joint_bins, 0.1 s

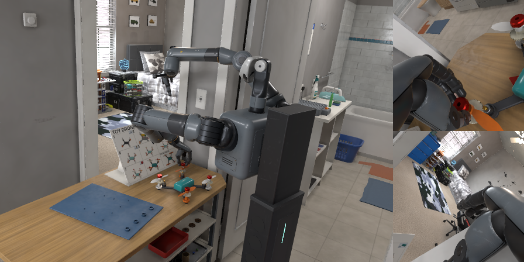R joints 142 21 -134 58 -75 70 -110, 685 -26 470, 24 -36 -90, 86 -36 37, 96, tips 17 -13 122, 29 106 123, 6 107 125, -18 107 121. L joints 83 44 -106 83 -39 40 97, 501 -22 92, 4 1 -100, 25 97 2, 18, tips 16 -28 123, 25 -64 124, 6 -63 124, -14 -43 57. Torso joints 635. Base. Camera -718 1024 828, 70 -64 -32, -65 -75 8

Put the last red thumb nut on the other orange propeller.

128 128 128 128 128 128 128 255 128 128 128 128 128 128 128 128 128 128 128 128 128 129 128 129 128 127 128 9 128 128 128 128 128 128 128 128 128 128 128 128 128 128 128 128
